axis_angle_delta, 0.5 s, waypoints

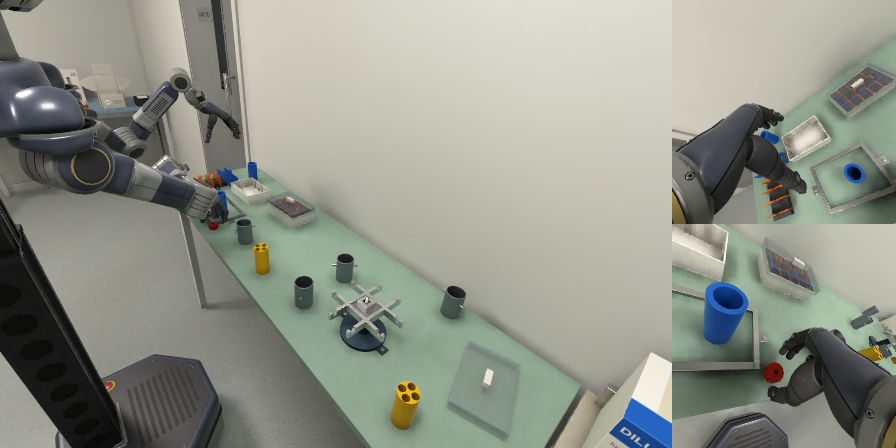R 414 156 42, 0 0 -100, 86 -50 0, 54, tips 15 12 125, 23 81 125, 6 82 126, -10 41 66, -21 39 59. L 546 303 292, 0 0 -100, -100 0 0, 96, tips 15 12 123, 21 -106 124, 4 -106 125, -13 -107 122, -28 -104 102. Base. Camera 99 -908 657, 56 65 -51, 77 -63 5

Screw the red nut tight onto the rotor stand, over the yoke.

right position: -0.1 -0.1 -2.2; rotation: -0.96 0.26 -0.11 0.1; gripper: 5.5; thumb: 0.0 0.0 0.0; index: 0.0 0.0 0.0; middle: 0.0 0.0 0.0; ring: 0.0 0.0 0.0; little: 0.1 0.0 -0.1
left position: 0.0 0.0 0.0; rotation: 1.00 -0.02 0.01 0.1
base: 0.0 0.0 0.0
